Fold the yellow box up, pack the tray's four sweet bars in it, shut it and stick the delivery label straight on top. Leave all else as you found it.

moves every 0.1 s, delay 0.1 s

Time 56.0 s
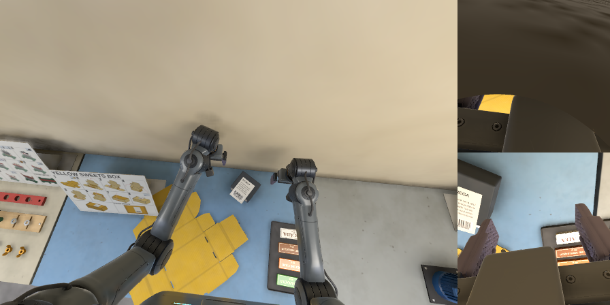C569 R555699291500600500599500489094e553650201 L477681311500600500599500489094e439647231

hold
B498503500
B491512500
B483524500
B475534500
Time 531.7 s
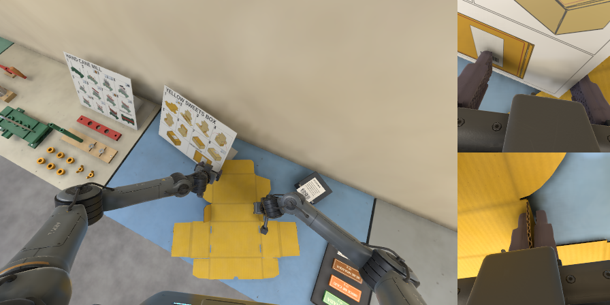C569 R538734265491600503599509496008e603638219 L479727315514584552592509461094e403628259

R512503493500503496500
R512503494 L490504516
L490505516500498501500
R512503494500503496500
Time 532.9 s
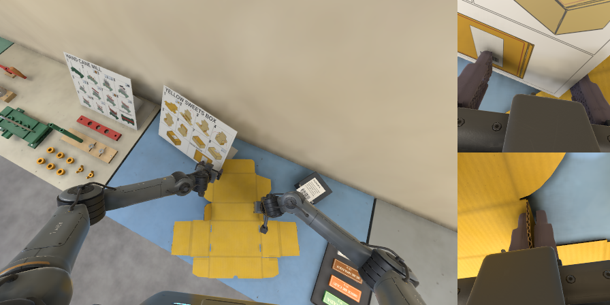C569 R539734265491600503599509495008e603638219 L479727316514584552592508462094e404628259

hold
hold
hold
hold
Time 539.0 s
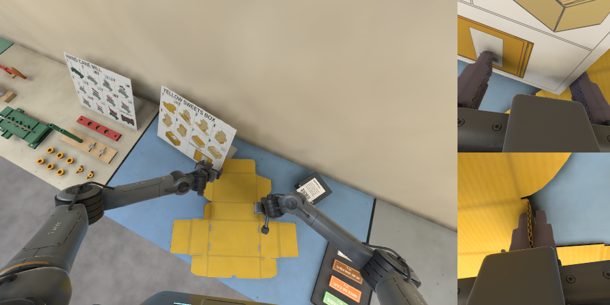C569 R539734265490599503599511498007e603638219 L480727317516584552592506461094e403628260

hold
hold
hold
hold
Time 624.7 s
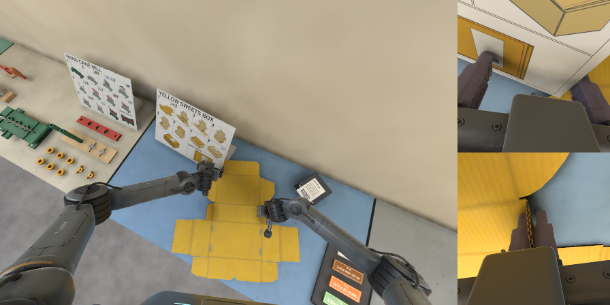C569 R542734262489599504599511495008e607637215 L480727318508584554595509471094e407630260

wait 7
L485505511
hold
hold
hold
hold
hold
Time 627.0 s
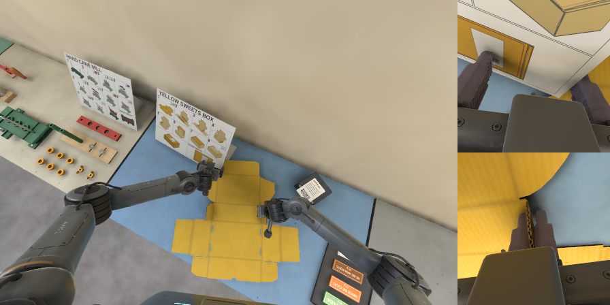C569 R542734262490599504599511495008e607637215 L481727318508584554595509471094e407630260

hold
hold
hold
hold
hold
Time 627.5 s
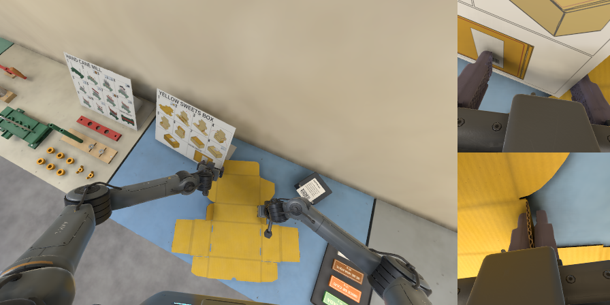C569 R542734262489599504599511495008e607637215 L481727318508584554595509471094e407630260

hold
hold
hold
hold
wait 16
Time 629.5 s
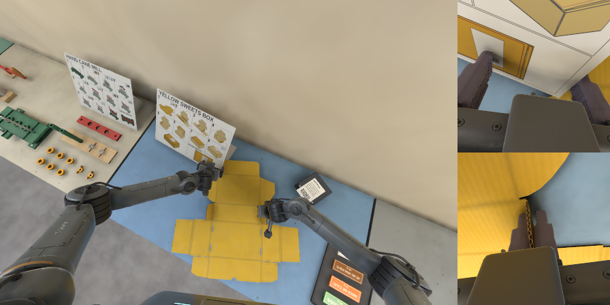C569 R542734262489599504599511495008e607637215 L481727318508584554595509471094e407630260

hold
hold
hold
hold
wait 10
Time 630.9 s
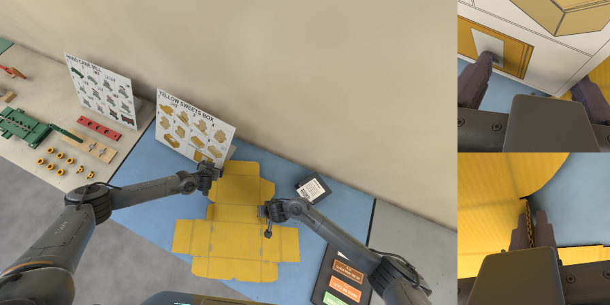C569 R542734262489599504599511495008e607637215 L481727318508584554595509471094e407630260

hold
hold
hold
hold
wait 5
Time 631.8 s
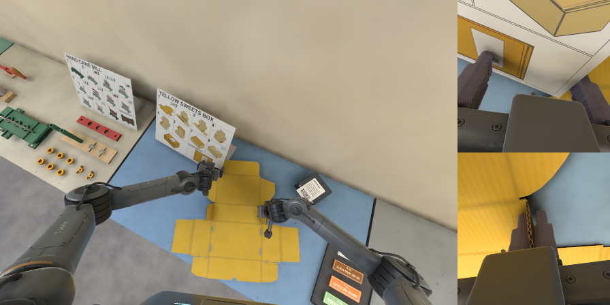C569 R542734262490599504599511495008e607637215 L481727318508584554595509471094e407630260

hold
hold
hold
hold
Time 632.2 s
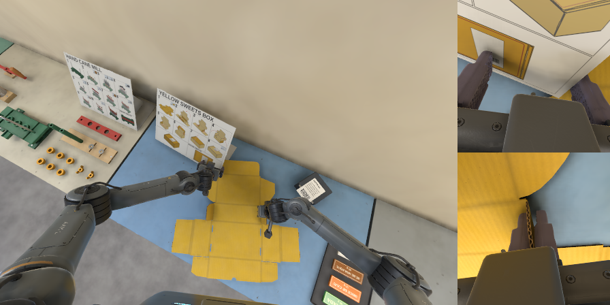C569 R542734262490599504599511495008e607637215 L481727318508584554595509471094e407630260

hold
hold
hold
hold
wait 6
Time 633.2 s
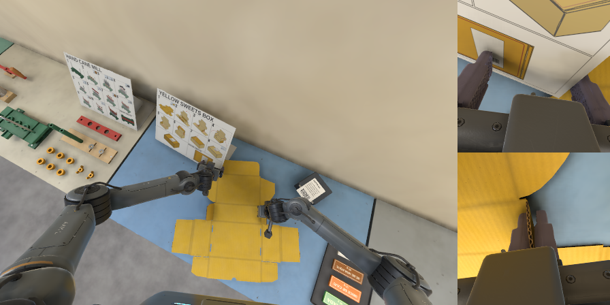C569 R542734262490599504599511495008e607637215 L480727318508584554595509471094e407630260

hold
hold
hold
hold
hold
R516505489
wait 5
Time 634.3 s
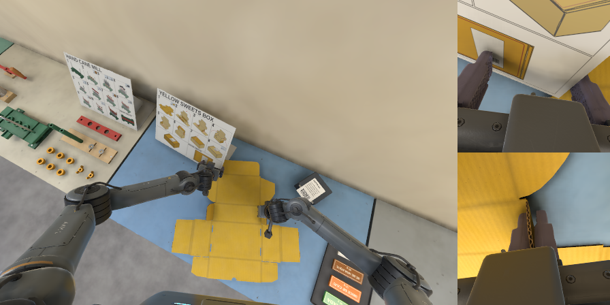C569 R542734262489599504599511495008e607637215 L481727318508584554595509471094e407630260

hold
hold
hold
hold
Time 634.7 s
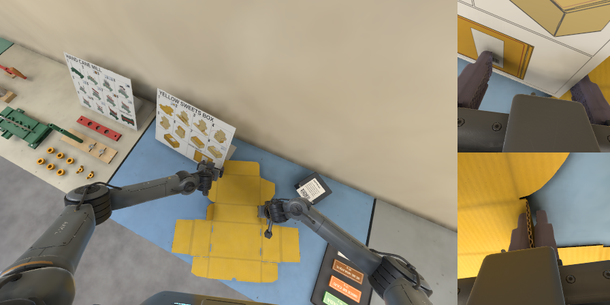C569 R542734262489599504599511495008e607637215 L481727318508584554595509471094e407630260

hold
hold
hold
hold
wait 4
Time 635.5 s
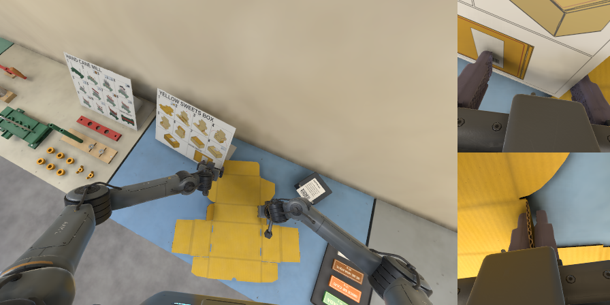C569 R542734262489599504599511495008e607637215 L481727318508584554595509471094e407630260

hold
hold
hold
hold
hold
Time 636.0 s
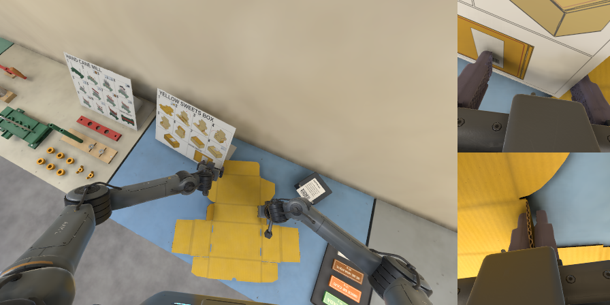C569 R542734262489599504599511495008e607637215 L481727318508584554595509471094e407630260

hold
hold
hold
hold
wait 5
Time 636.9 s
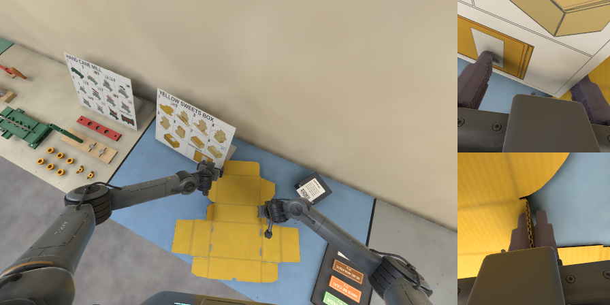C569 R542734262490599504599511495008e607637215 L481727318508584554595509471094e407630260

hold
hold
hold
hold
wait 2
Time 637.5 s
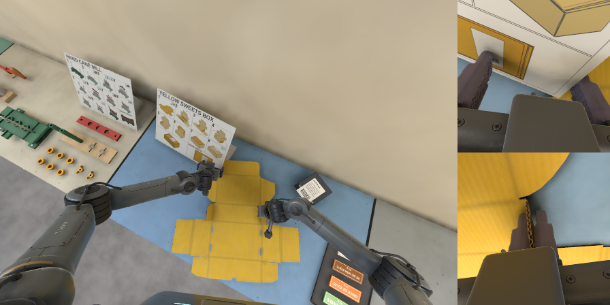C569 R542734262490599504599511495008e607637215 L481727318508584554595509471094e407630260

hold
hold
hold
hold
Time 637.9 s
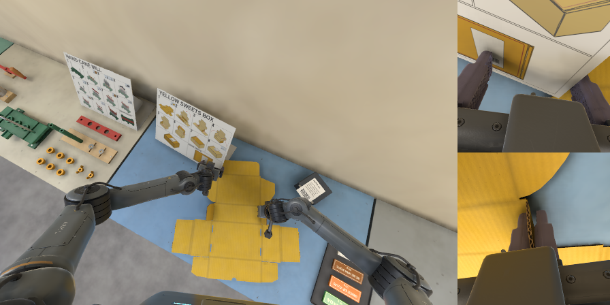C569 R542734262490599504599511495008e607637215 L481727318508584554595509471094e407630260

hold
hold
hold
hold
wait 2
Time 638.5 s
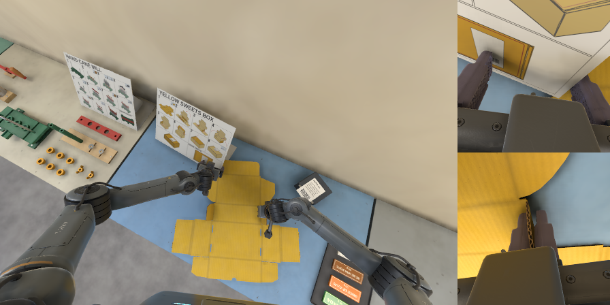C569 R542734262490599504599511495008e607637215 L481727318508584554595509471094e407630260

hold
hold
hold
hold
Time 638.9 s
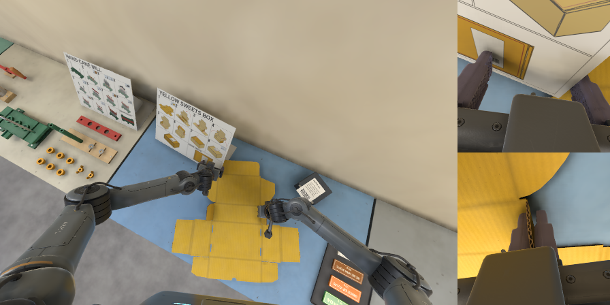C569 R542734262490599504599511495008e607637215 L481727318508584554595509471094e407630260

R516505489
hold
hold
hold
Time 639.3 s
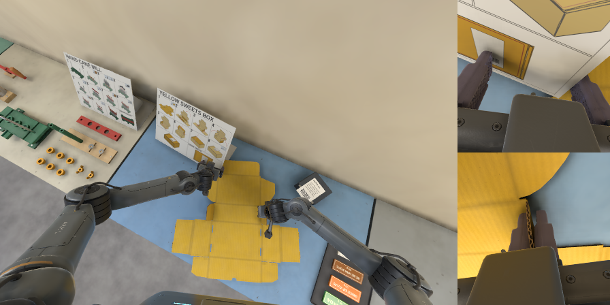C569 R542734261489599504599511495008e607637215 L481727318508584554595509471094e407630260

hold
hold
hold
hold
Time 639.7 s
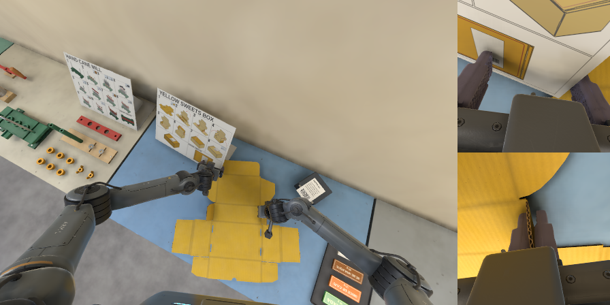C569 R542734261489599504599511495009e607637215 L481727318508584554595509471094e407630260

hold
hold
hold
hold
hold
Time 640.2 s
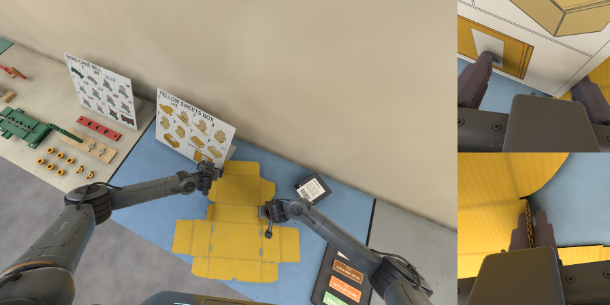C569 R543734261489599504599511495009e607637215 L481727318508584554595509471094e407630260

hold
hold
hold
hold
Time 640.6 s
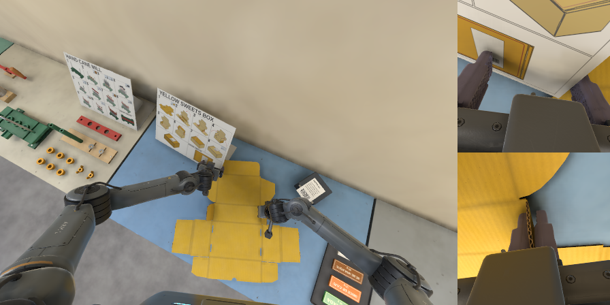C569 R543734261489599504599511495009e607637215 L481727318508584554595509471094e407630260

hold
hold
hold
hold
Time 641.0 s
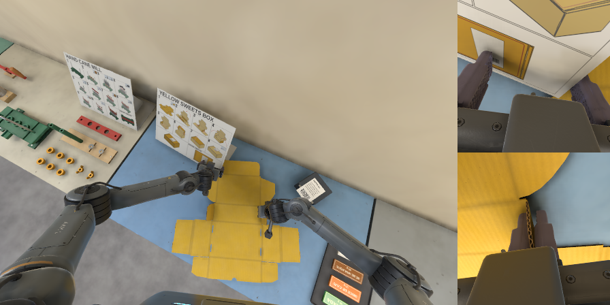C569 R543734261490599504599511495009e607637215 L481727318509584554595509471094e407630260

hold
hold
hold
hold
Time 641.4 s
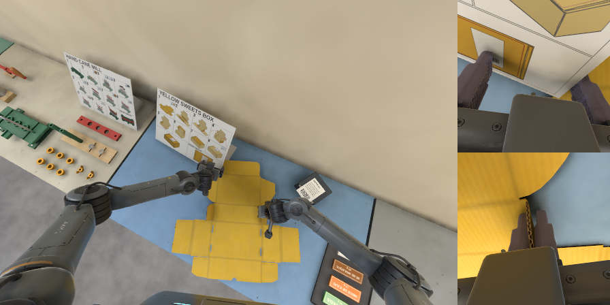C569 R543734261490599504599511495009e607637215 L481727318509584554595509471094e407630260

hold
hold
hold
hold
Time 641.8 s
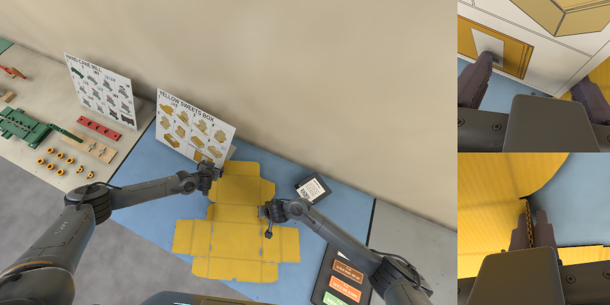C569 R543734261490599504599511495009e607636215 L481727318508584554595509471094e407630260

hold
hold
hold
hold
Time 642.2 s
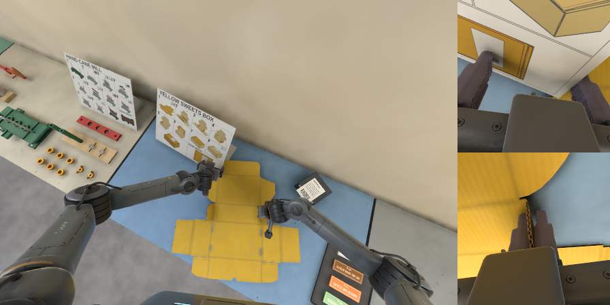C569 R543734261490599504599511495008e607636215 L481727318508584554595509471094e407630260

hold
R515505489
hold
hold
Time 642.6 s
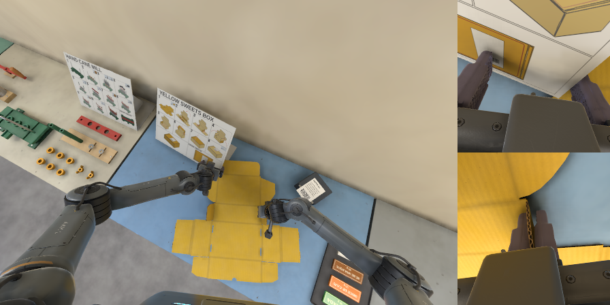C569 R543734261490599504599511495008e607637215 L481727318509584554595509471094e407630260

hold
hold
hold
hold
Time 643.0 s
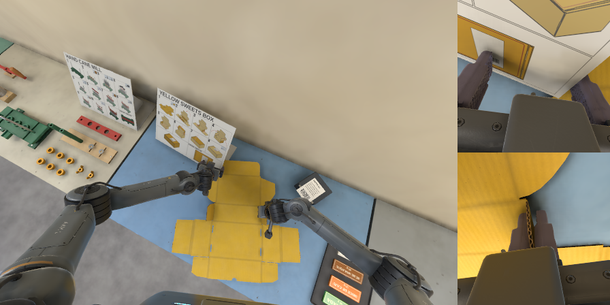C569 R543734261490599504599511495008e607637215 L481727318509584554595509471094e407630260

hold
hold
hold
hold
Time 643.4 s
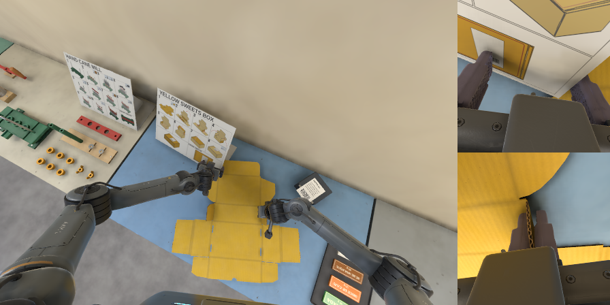C569 R543734261490599504599511495008e607637215 L481727318509584554595509471094e407630260

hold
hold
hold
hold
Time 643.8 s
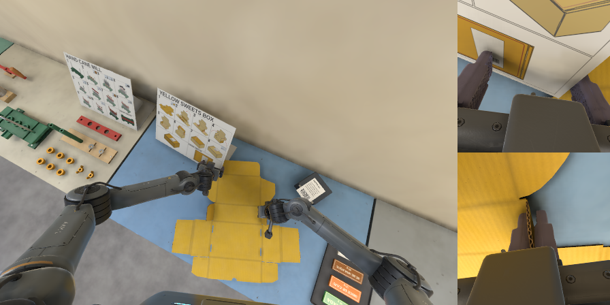C569 R543734261490599504599511495008e607637215 L481727318509584554595509471094e407630260

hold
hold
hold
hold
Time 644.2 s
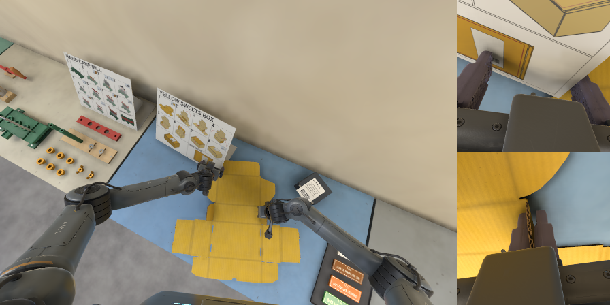C569 R543734261490599504599511495008e607636215 L481727318509584554595509471094e407630260

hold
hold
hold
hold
